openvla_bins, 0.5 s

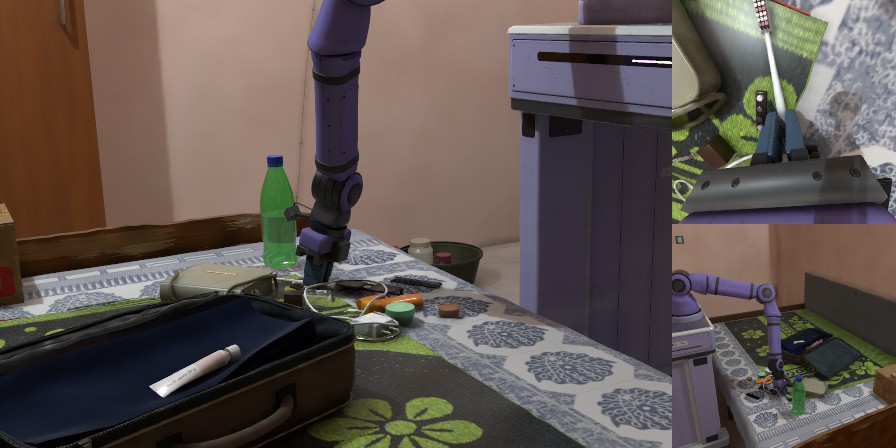R -38 104 1696, -21 92 34, 58 -16 80, 9. Camera 511, -4 -97 -23

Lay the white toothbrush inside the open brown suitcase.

110 104 136 128 124 128 0
